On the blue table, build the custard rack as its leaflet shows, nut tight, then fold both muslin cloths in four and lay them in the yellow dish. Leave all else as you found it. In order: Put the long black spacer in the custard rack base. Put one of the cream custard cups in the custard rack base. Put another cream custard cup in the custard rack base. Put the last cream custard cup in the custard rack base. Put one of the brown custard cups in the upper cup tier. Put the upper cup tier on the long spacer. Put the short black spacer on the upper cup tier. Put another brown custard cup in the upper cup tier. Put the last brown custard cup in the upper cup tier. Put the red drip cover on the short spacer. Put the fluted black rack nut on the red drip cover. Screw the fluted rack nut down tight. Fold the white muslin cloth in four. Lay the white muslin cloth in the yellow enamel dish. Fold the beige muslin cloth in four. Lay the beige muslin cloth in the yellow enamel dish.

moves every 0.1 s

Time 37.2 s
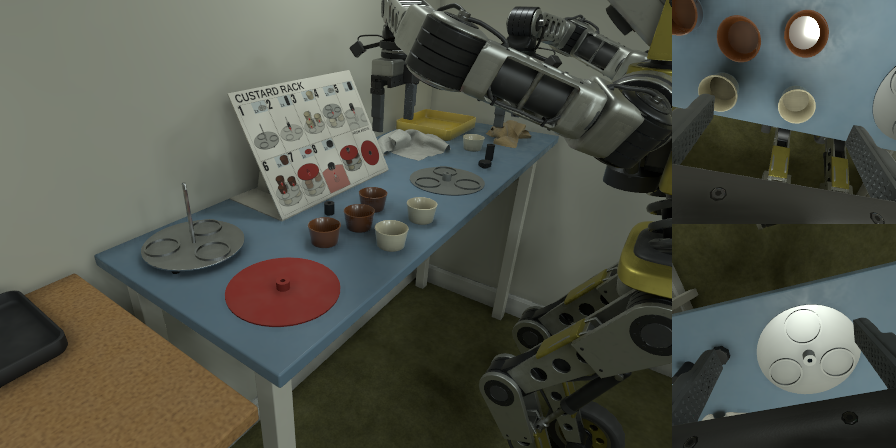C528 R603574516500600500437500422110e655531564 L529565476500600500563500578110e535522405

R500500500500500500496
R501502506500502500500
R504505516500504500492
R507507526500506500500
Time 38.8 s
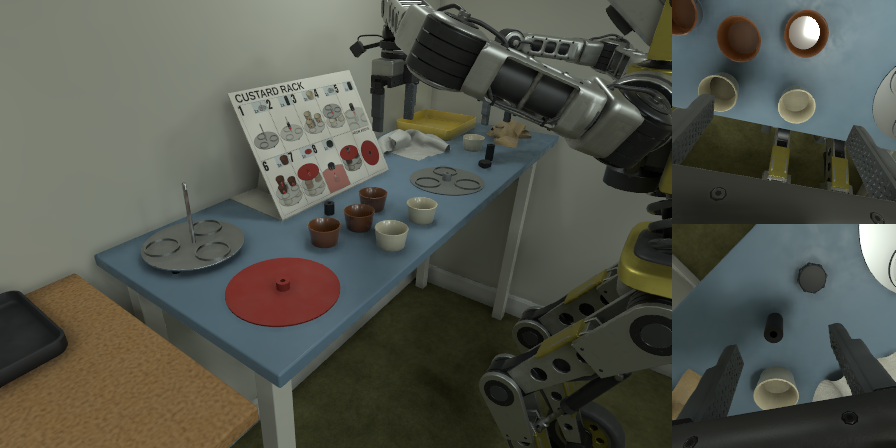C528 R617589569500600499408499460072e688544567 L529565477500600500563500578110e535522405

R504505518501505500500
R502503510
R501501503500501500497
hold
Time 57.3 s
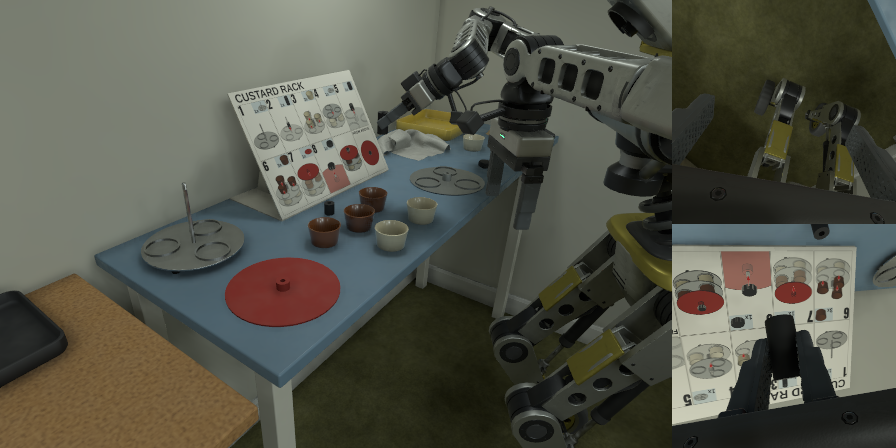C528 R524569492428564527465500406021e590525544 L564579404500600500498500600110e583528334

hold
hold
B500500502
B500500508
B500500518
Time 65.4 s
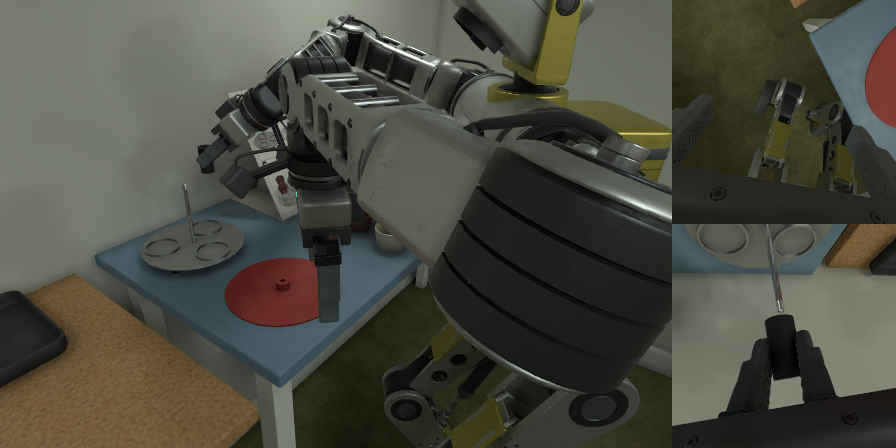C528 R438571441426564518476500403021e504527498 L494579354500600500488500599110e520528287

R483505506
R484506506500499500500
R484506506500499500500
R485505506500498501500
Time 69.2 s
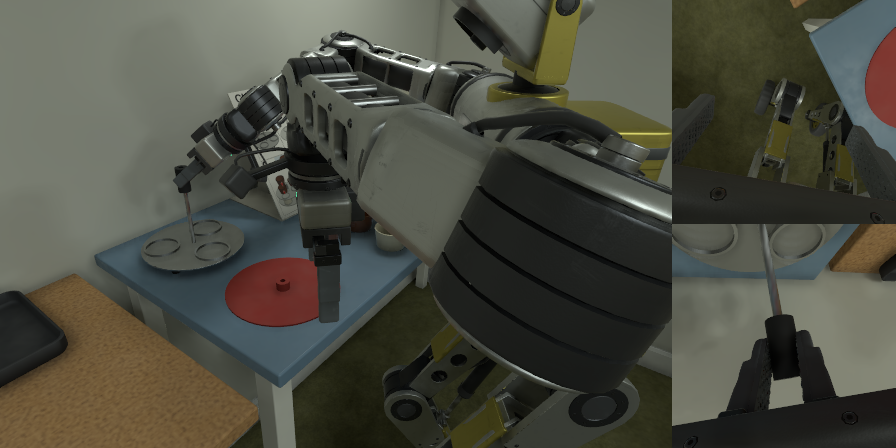C528 R426582444425564516479500402021e502534498 L494579354500600500488500599110e520528287

R500503500
hold
hold
R500500500
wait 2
R500501500
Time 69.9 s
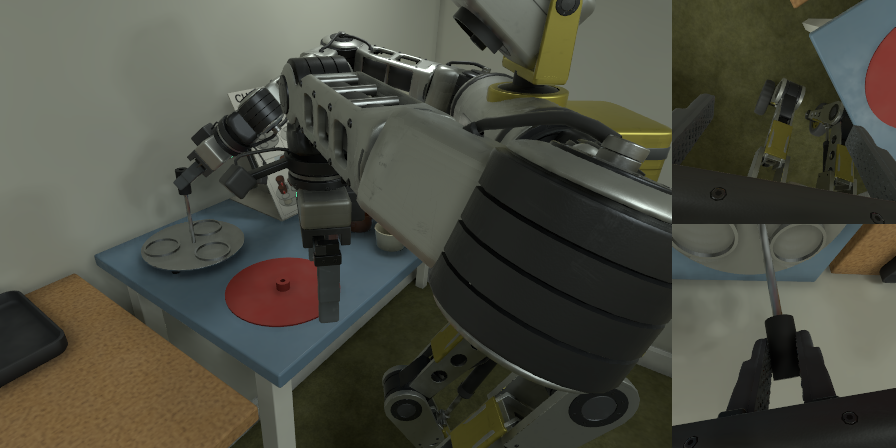C528 R426583444425564516479500402021e502535498 L494579354500600500488500599110e520528287

R500502500
R500504500
R500505500
R500505500
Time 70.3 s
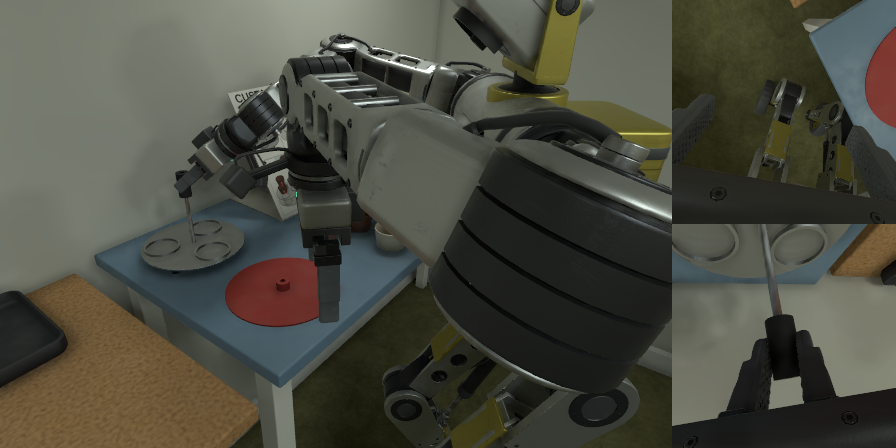C528 R426585444425564516479500402021e502536497 L494579354500600500488500599110e520528287

R500505500
R500506500
R500506500
R500505500
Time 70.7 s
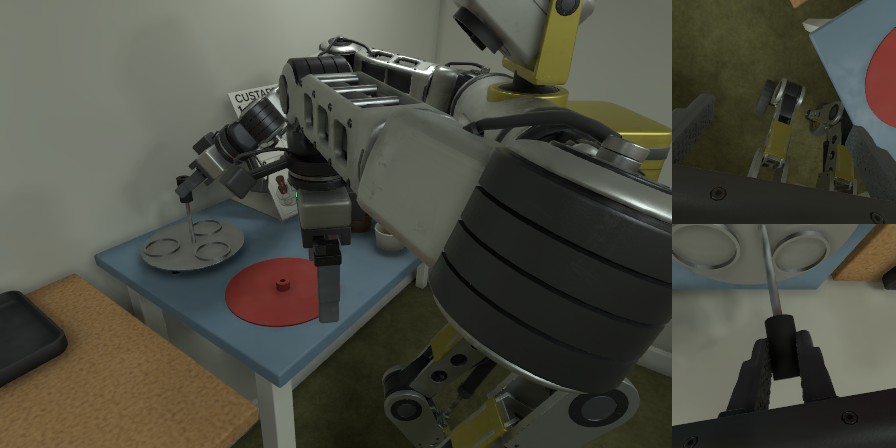C528 R426587444425564516479500402021e501537497 L494579354500600500488500599110e520528287

R500505500
R500505500
R500505500
R500505500
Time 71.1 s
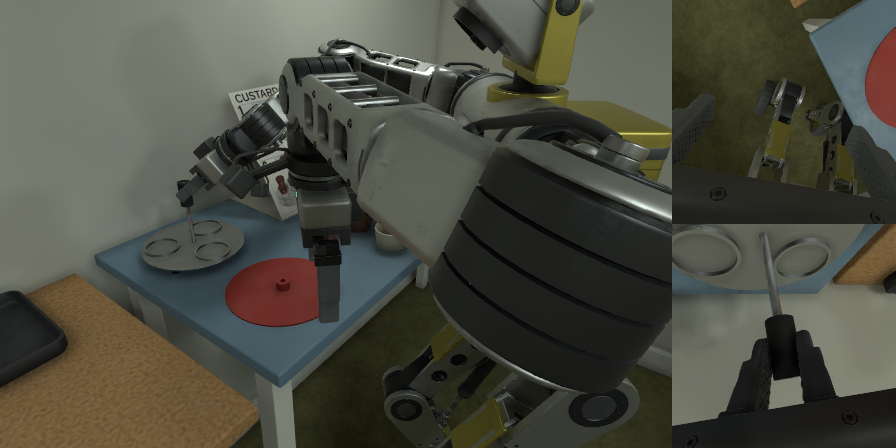C528 R426590444425564516479500402021e501538497 L494579354500600500488500599110e520528287

R500506500
R500506500
R500505500
R500505500
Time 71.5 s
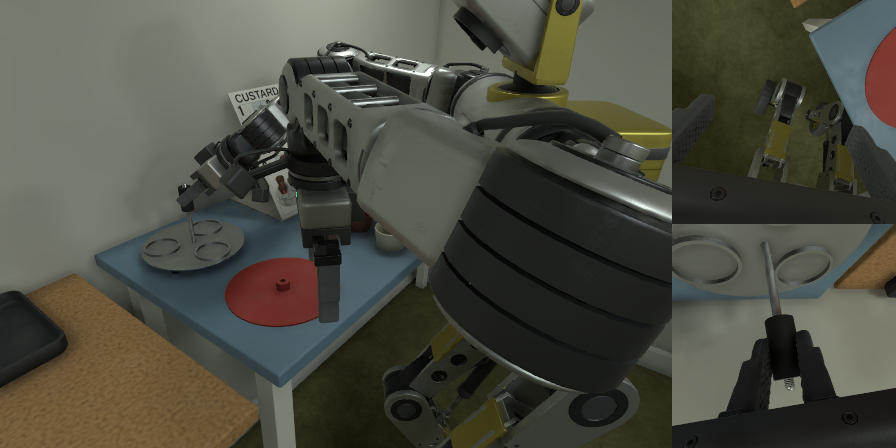C528 R426592444425564516479500402021e501539497 L494579354500600500488500599110e520528287

R500505500
R500506500
R500506500
R500505500
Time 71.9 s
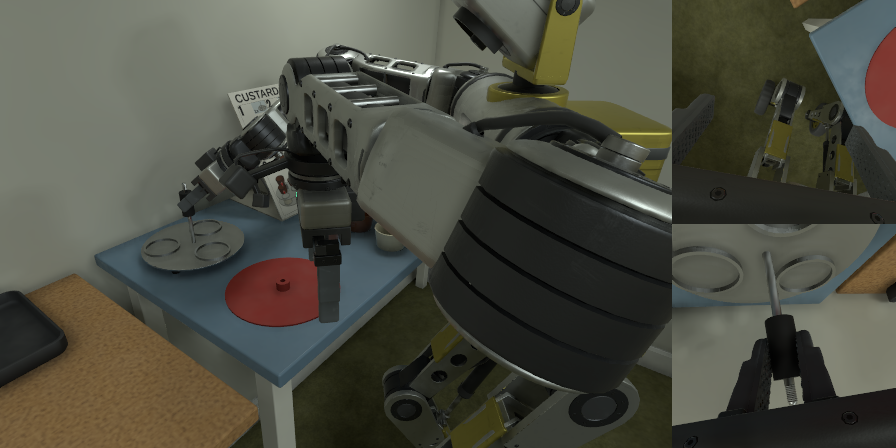C528 R426595444425564516479500402021e501541497 L494579354500600500488500599110e520528287

R500505500
R500505500
R500505500
R500505500
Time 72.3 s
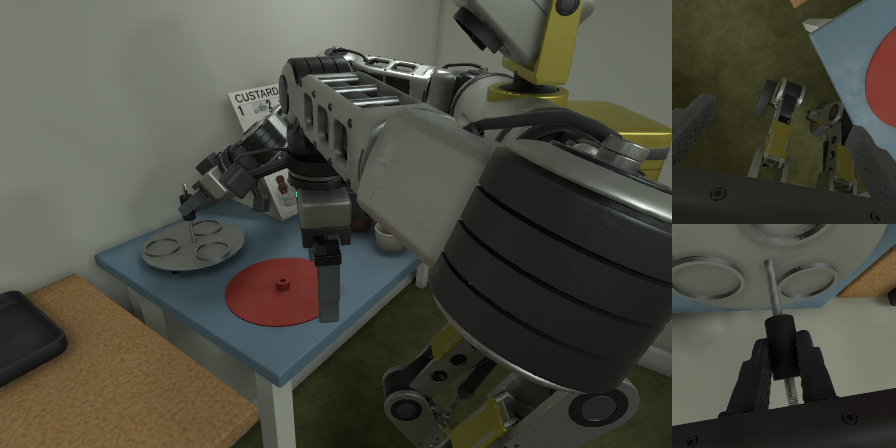C528 R426597444425564516479500402021e500542497 L494579354500600500488500599110e520528287

R500506500
R500506500
R500505500
R500505500
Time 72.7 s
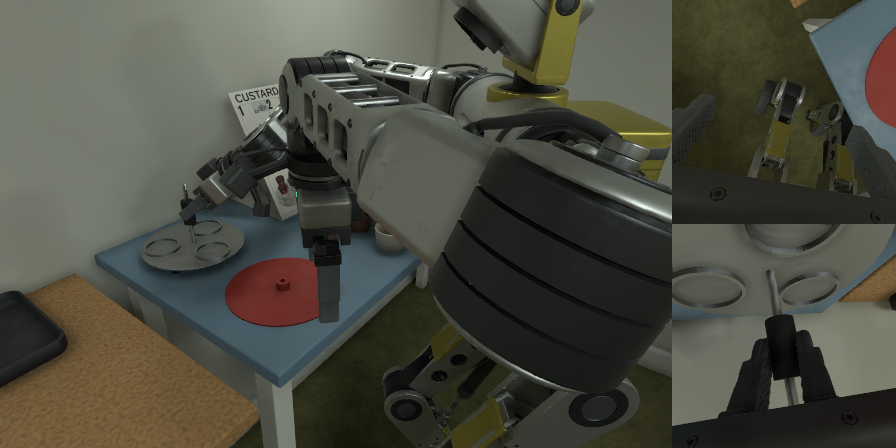C528 R426599444425564516479500402021e500543496 L494579354500600500488500599110e520528287

R500505500
R500505500
R500505500
R500506500
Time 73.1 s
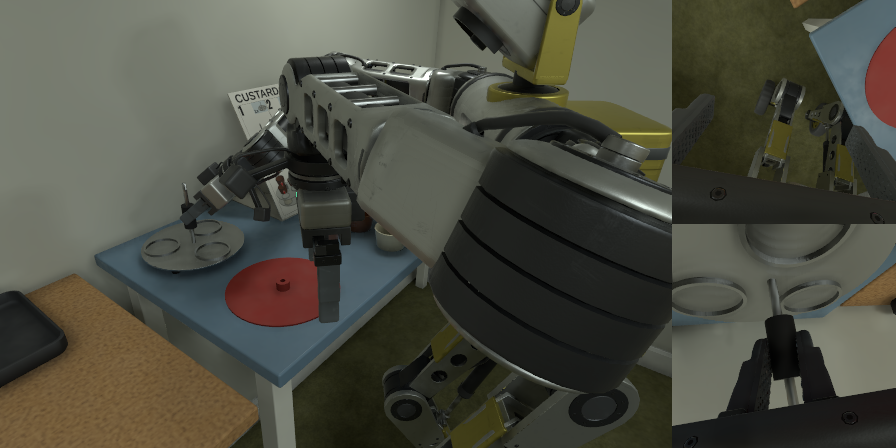C528 R426602444425564516479500402021e500544496 L494579354500600500488500599110e520528287

R500506500
R500505500
R500505500
R500505500
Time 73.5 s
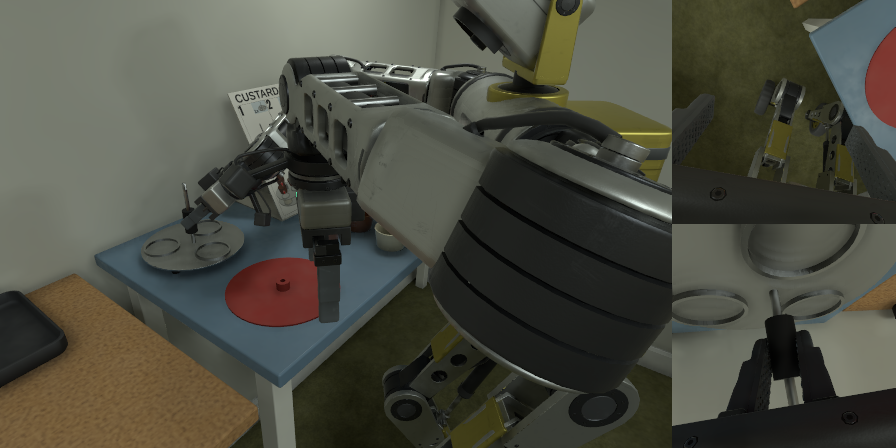C528 R426604444425564516479500402021e500546496 L494579354500600500488500599110e520528287

R500505500
R500506500
R500506500
R500505500
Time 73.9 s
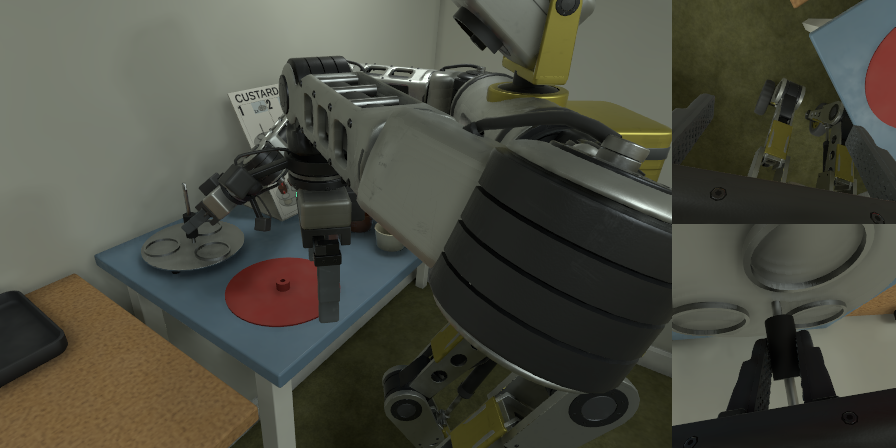C528 R426606444425564516479500402021e499547496 L494579354500600500488500599110e520528287

R500505500
R500505500
R500505500500499500500
R500505500
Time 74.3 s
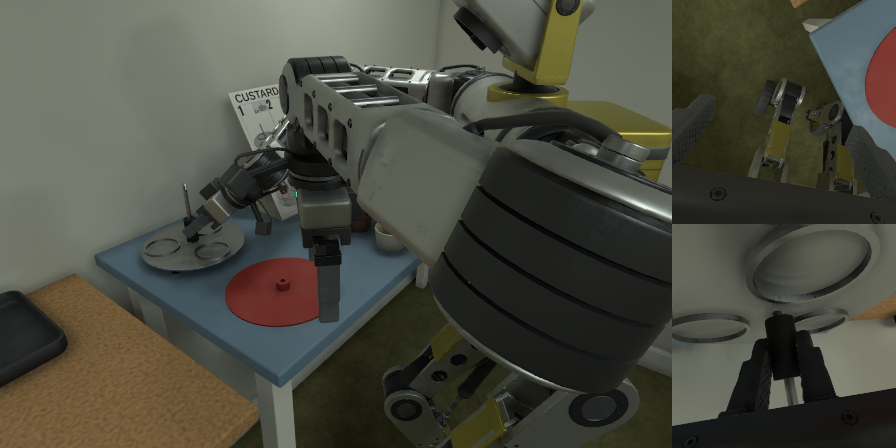C528 R426609444425564515480500402021e499548495 L494579354500600500488500599110e520528287

R500506500
R500506499
R500505500
R500504500
R500500500500500500500
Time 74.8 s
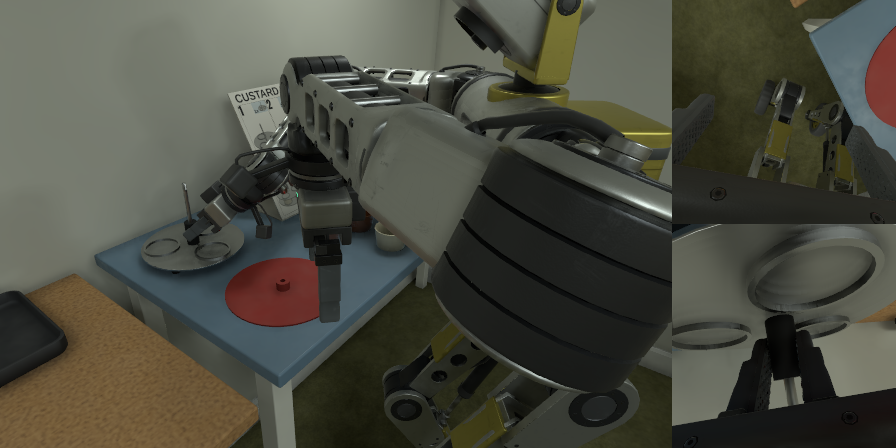C528 R426610444424564516480500402021e499549495 L494579354500600500488500599110e520528287

hold
hold
hold
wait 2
R500500500500500500524
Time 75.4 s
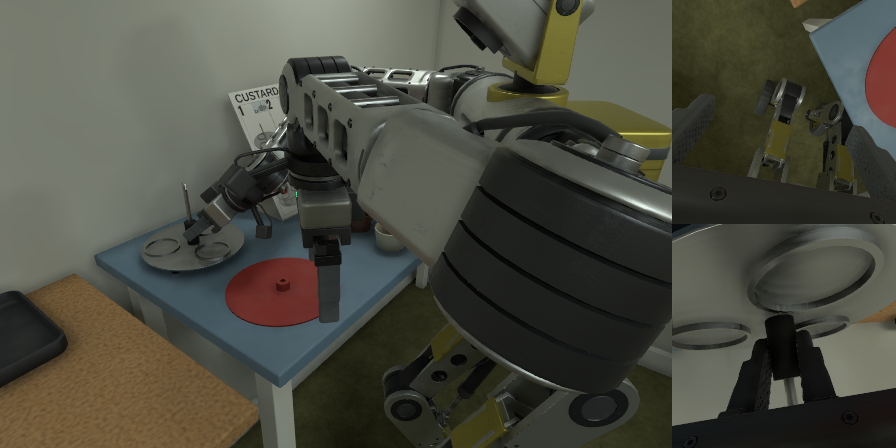C528 R426610444425564516480500402021e499549495 L494579354500600500488500599110e520528287

hold
hold
R500500500499500500500
hold
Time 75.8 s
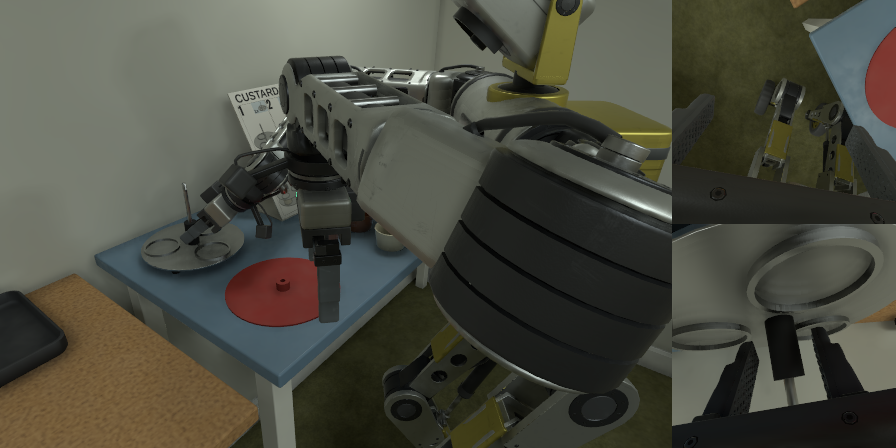C528 R426610444425564515480499402045e499549495 L494579354500600500488500599110e520528287

hold
R501499499
R508491498
R515481498501500499500
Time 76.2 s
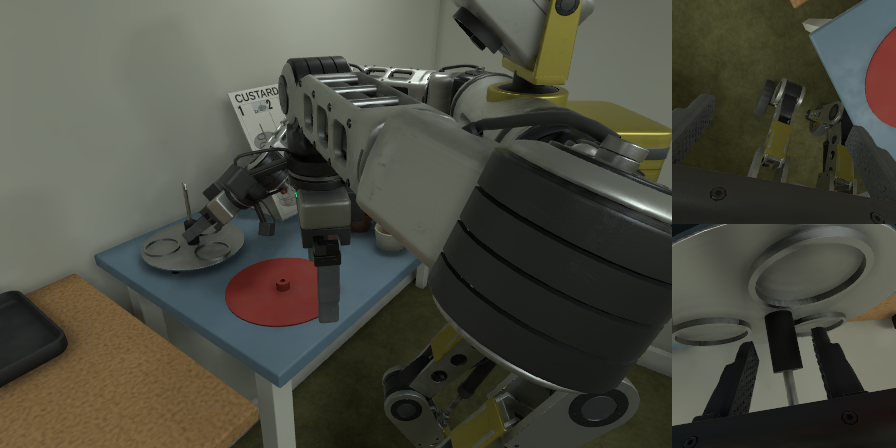C528 R429608444425564515480500402045e499548496 L494579354500600500488500599110e520528287

R521474498501501498500
R525472499499502497504
R527475503497505492500
R527480506496507488500
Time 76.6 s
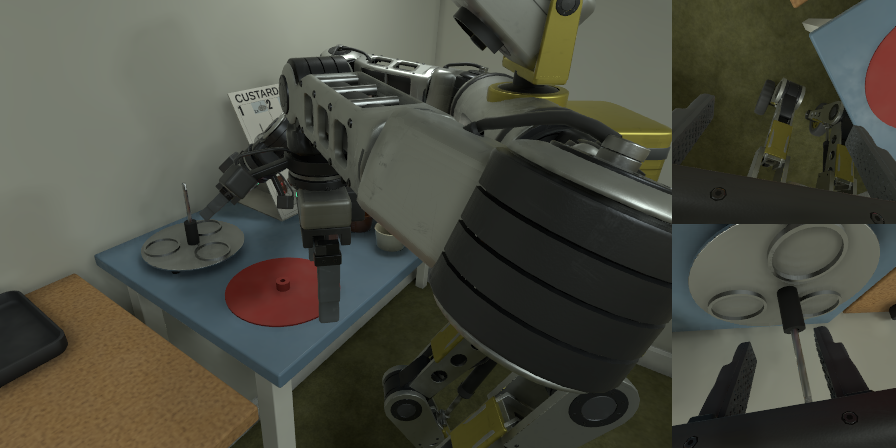C528 R440596444431571517475499403049e502541500 L494579354500600500488500599110e520528287

R527483508496508486503
R527483509495509485506
R527482509495509485500
R527483509495509485503
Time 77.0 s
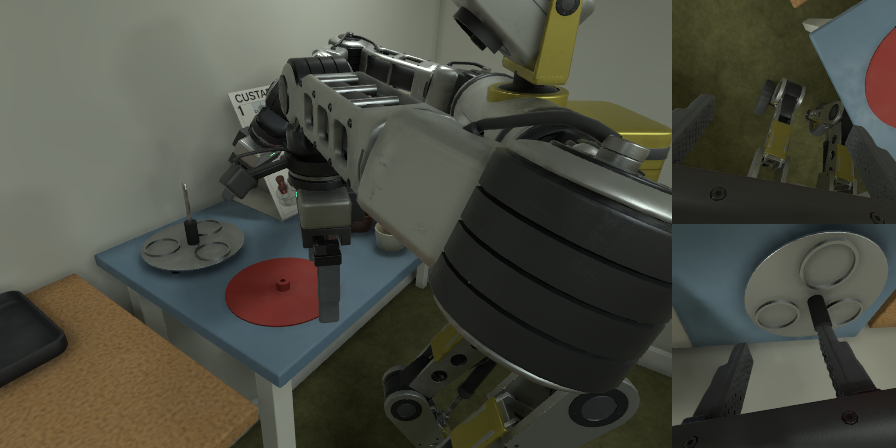C528 R452588448451585519462499407058e506536503 L494579354500600500488500599110e520528287

R527484510495509486500
R527485511495509486504
R530487516495510488500
R531489521494511490503
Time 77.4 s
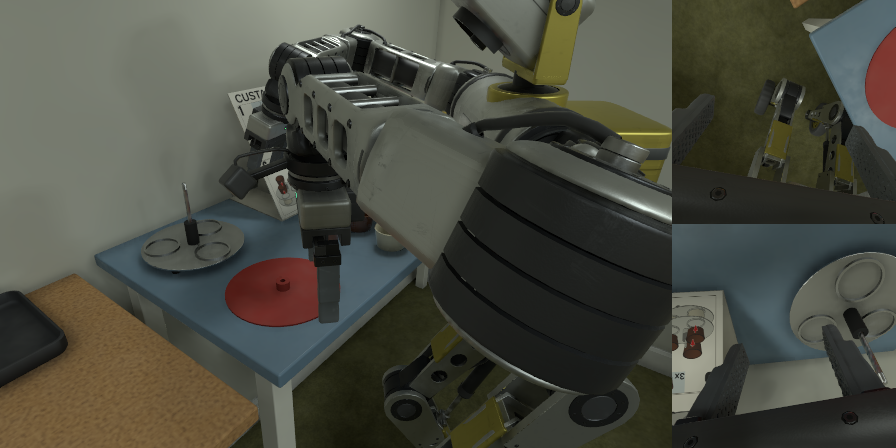C528 R465582454470594517449499414065e511533508 L494579354500600500488500599110e520528287

R532493527494512492500
R533497531494513494504
R533498533495514494500
R533498533495514494503
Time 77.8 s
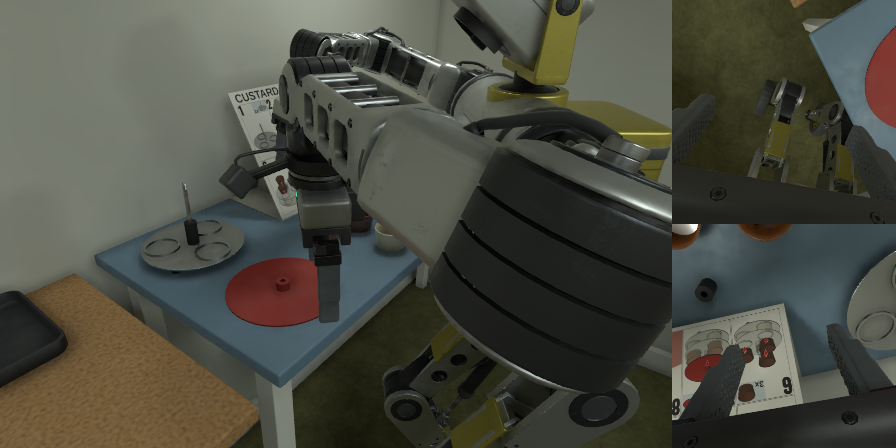C528 R478580465481597513435498424069e524535520 L494579354500600500488500599110e520528287

R533499532495513494500e540506524
R533499532495513494503
R532498532495513494500
R532498532495513494504
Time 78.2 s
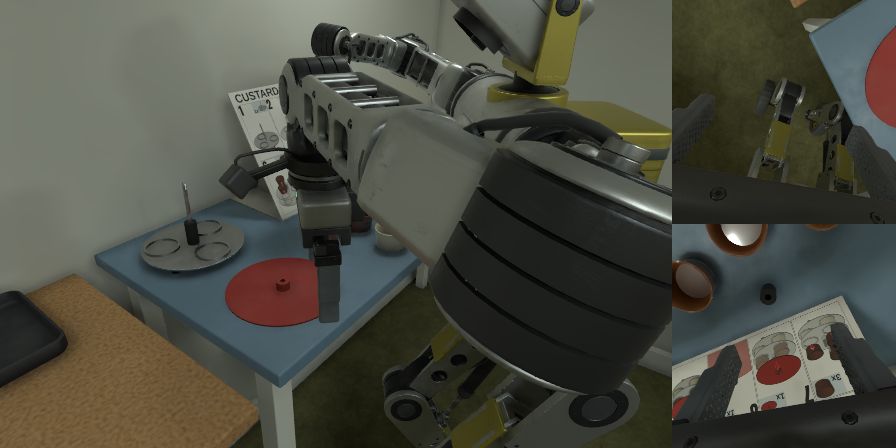C528 R494580481493600507419498441079e543539530 L494579354500600500488500599110e520528287

R532499533495513494500
R532499533495514495500
R532499533497514496500
R531501533499513498503
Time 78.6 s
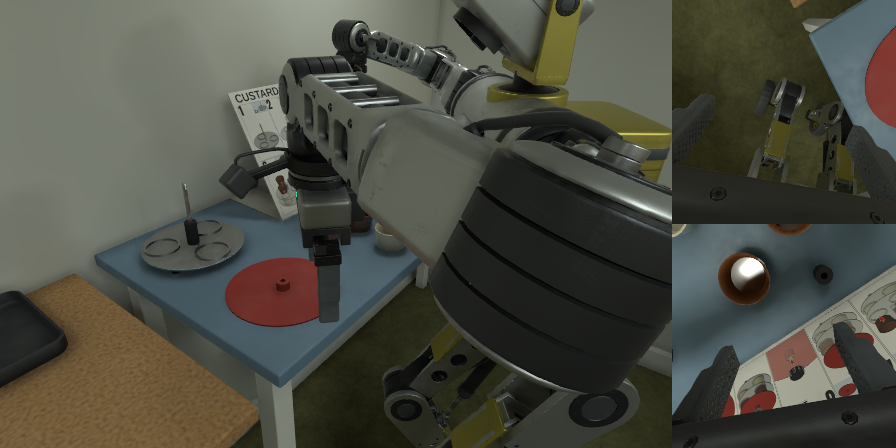C528 R509579496500600501409500459082e563547533 L494579354500600500488500599110e520528287

R531502533501513499500
R530502534502514500500
R530503534502514500500
R530503534502514500504e544508489
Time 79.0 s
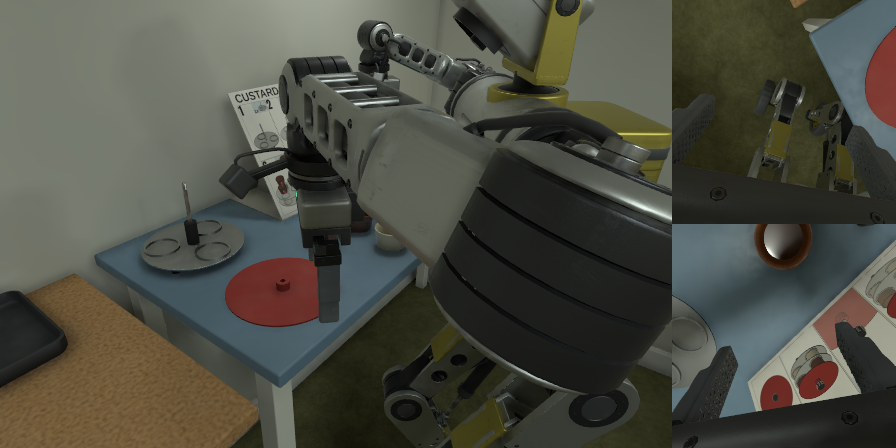C528 R523580511500600503402500479086e582555531 L494579354500600500487500599110e520528287

R530503534502513500500e545495485
R530503534502513499500e544488483
R531503534502514500500e542484480
R531503534502514500503e539480477
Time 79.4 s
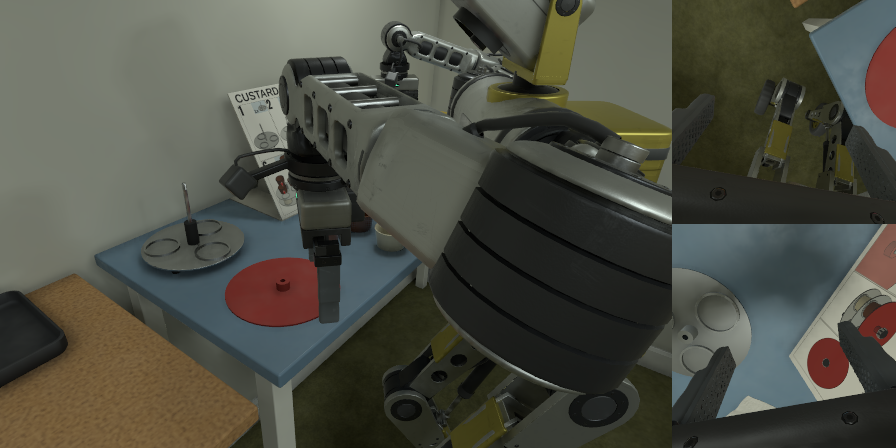C528 R537582526501600505400501500089e602551523 L494580354500600500487500599110e520528287

R530502534502514500500e533475477
R530503535502514500500e527471477
R530503535502513500500e521480480
R530502534502513500503e517493484
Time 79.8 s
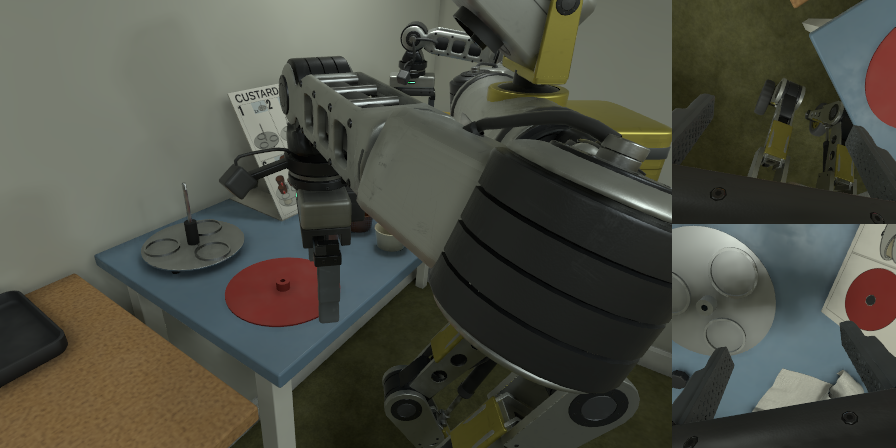C528 R550583541502600507402501521092e615540513 L494580354500600500488500599110e520528287

R531504533502513500500e512500488
R532505533502512500500e511501489
R532505533502511499500e508501492
R533505532503510498500
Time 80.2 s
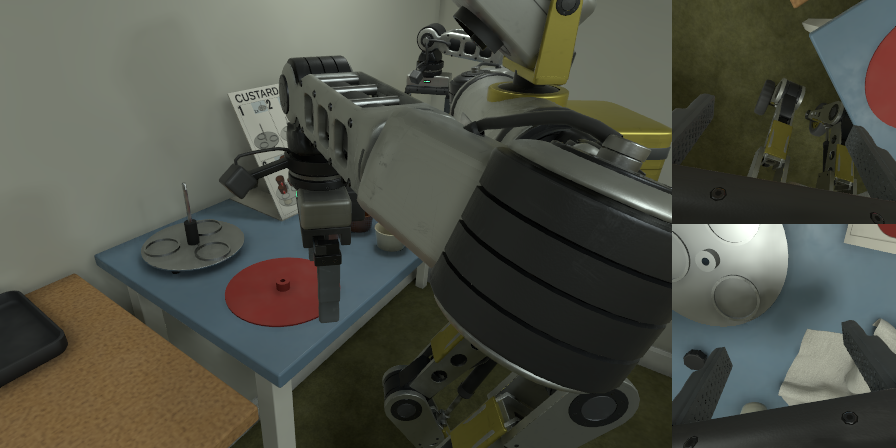C528 R565585556505599509408501538092e619540508 L494579354500600500488500599110e520528287

R533506531503509498500
R533506531503509499500
R533506532503509499500
R534506532503509498500e498503503
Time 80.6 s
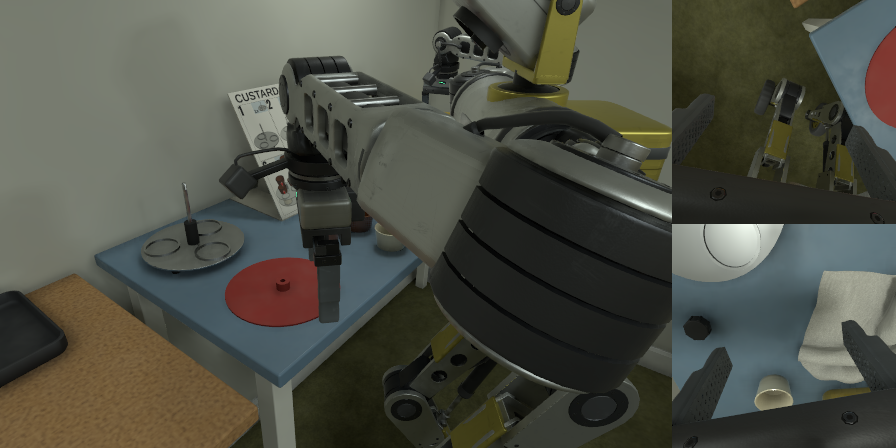C528 R578587568508599512413501549092e621540507 L494579354500600500488500599110e520528287

R533506531502509498500
R532506531502509498500
R533506532503509498500
R534506531503509498500
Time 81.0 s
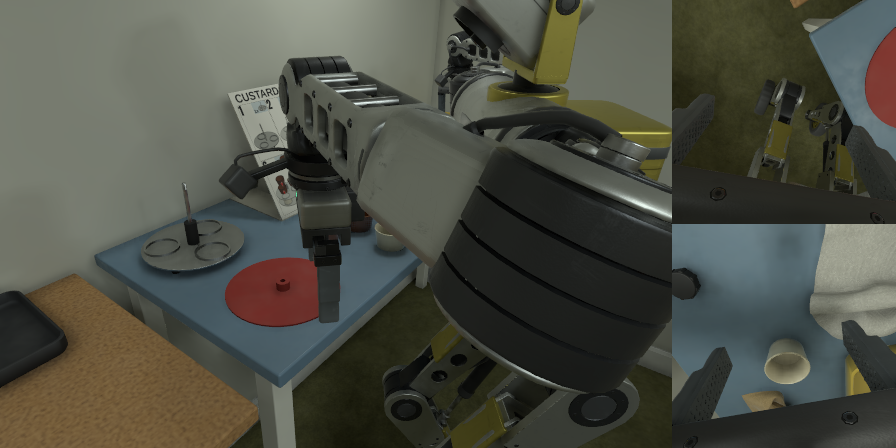C528 R595590583513598514422501563092e618541509 L494579354500600500488500599110e520528287

R533506531503509498500
R532506531503509498500
R529505529503508499500e485506513
R525504525503507499500e484508515
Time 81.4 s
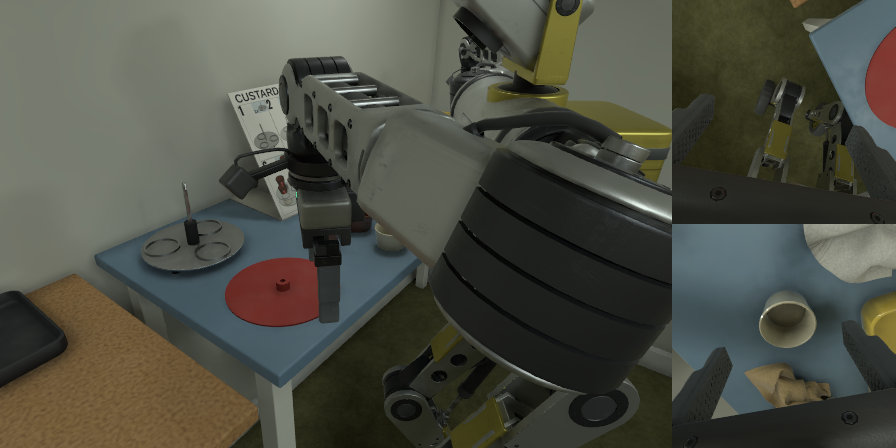C528 R608593594516597515430500571092e613542515 L494579354500600500487500599110e520528287

R519503518502505499500
R512503513501503499500
R506501507501502499500
R501500502
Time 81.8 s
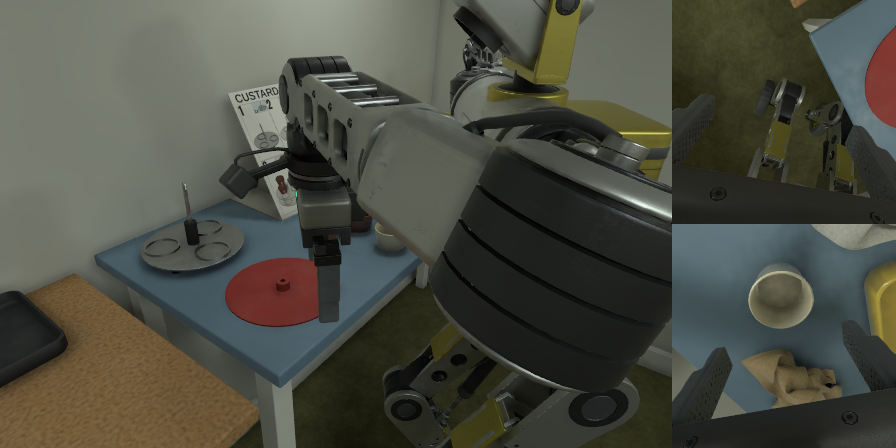C528 R614594600518597516434500575092e607544519 L494579354500600500487500599110e520528287

hold
hold
R500504500
R500509501
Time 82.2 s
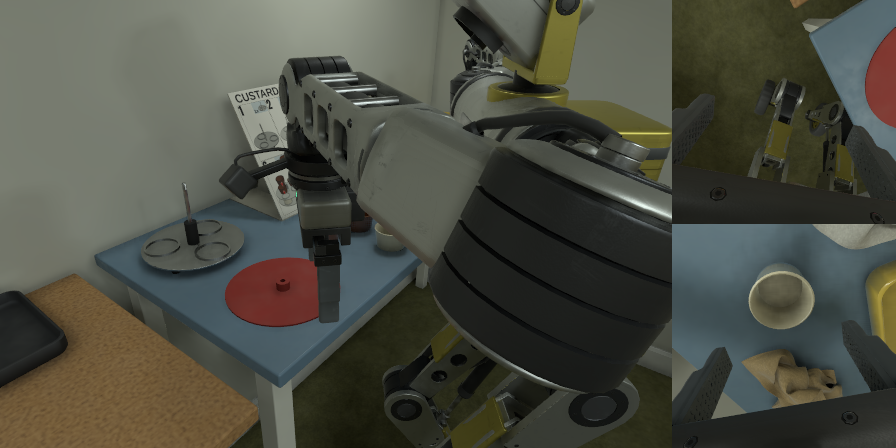C528 R614595600519597516434500575092e608544519 L494579354500600500488500599110e520528287

R500512501
R499515501500500500503
R500516501
R500516501
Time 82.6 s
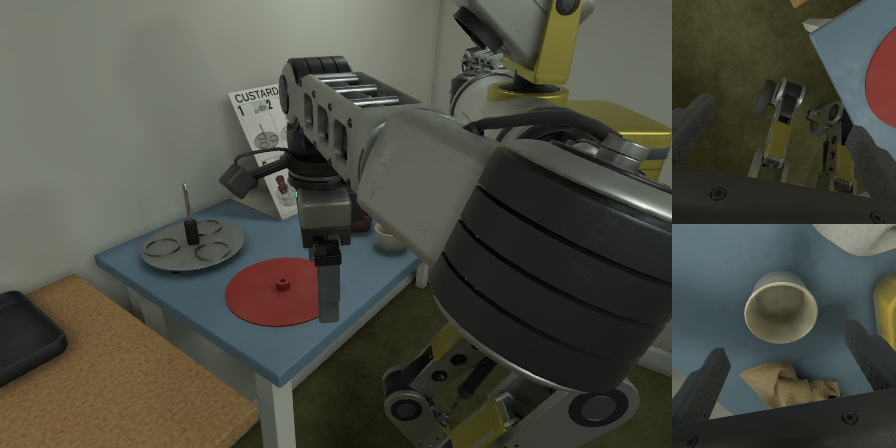C528 R614602601519597516434500575095e607547520 L494579354500600500488500599110e520528287

R500515500
R500515500
R500515500
R499515500
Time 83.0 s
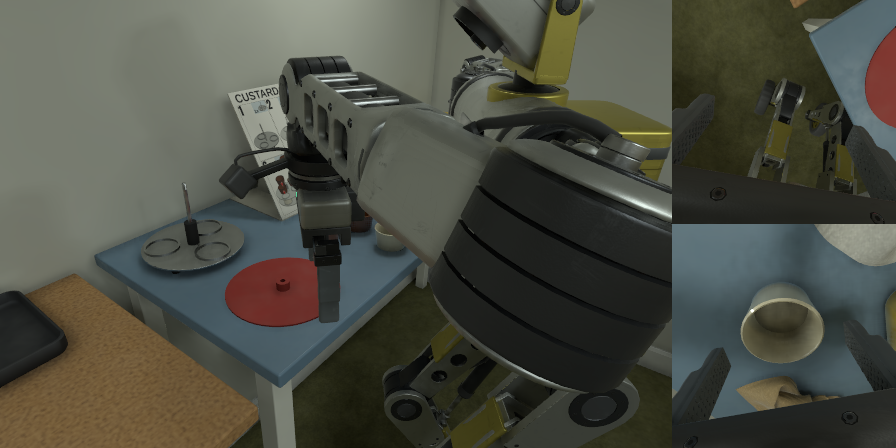C528 R614608601519597516434500575095e607550520 L494579354500600500488500599110e520528287

R500514500
R500512500
R500509500
R500506501
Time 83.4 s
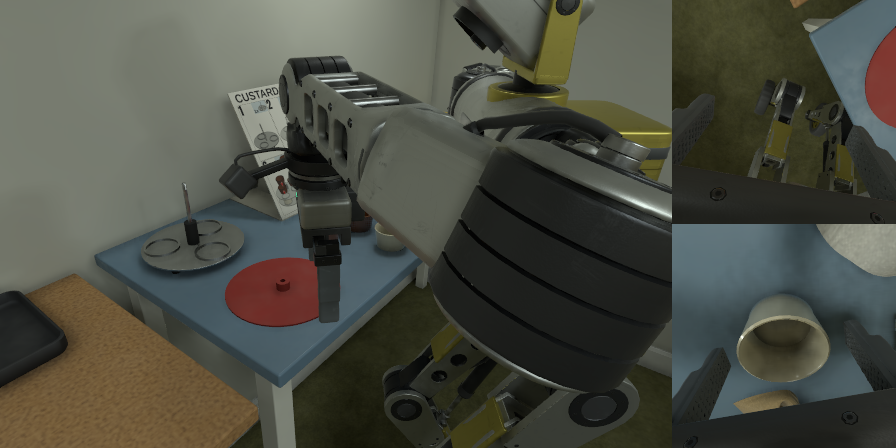C528 R614613601519597516434500575095e607552520 L494579354500600500488500599110e520528287

R500503500
hold
hold
hold
R500500500500499500496
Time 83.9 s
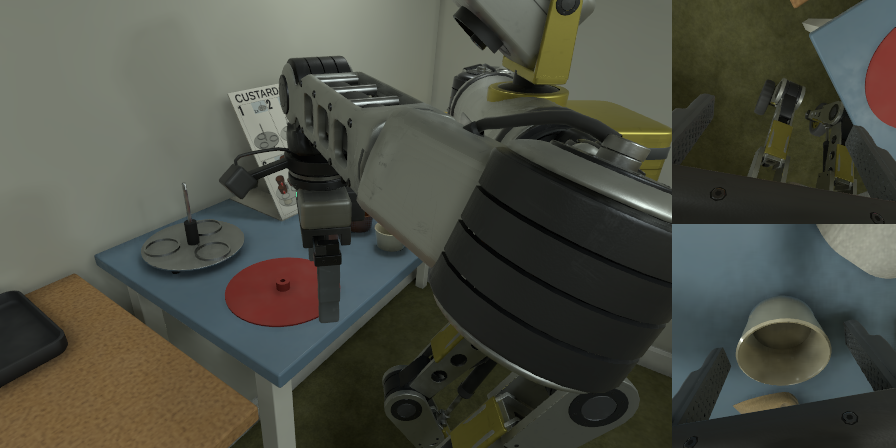C528 R614614601519597516434500575095e607552520 L494579354500600500487500599110e520528287

hold
R500500500500500501496
hold
R500500500500500500496
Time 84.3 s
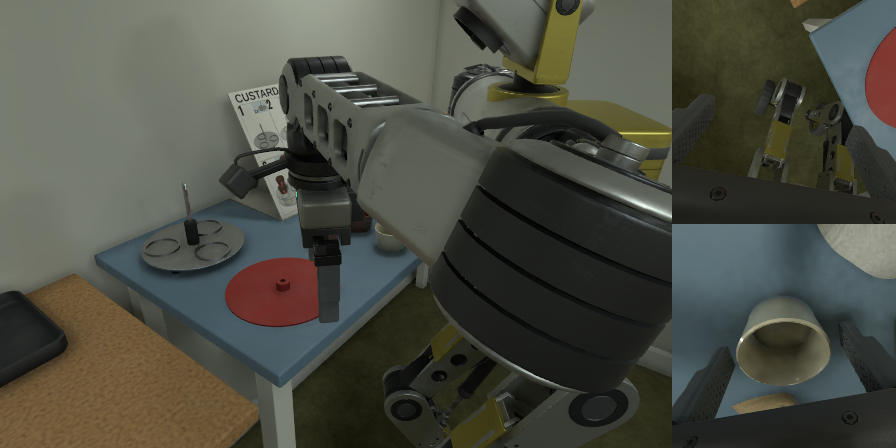C528 R614614601518597516434500575088e607552520 L494579354500600500488500599110e520528287

hold
R500500500500500500496
hold
R500500500500500500496
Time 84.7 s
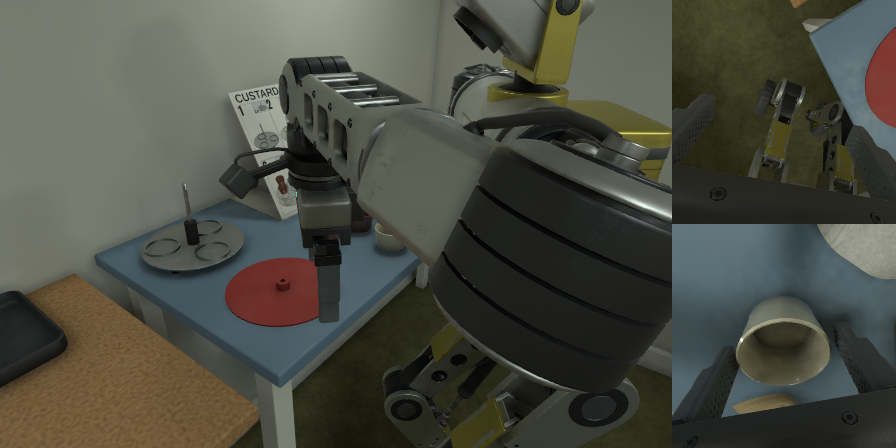C528 R614614601518597516434500575080e607552520 L494579354500600500488500599110e520528287

hold
R500500500500500500496
hold
R500500500500500500496
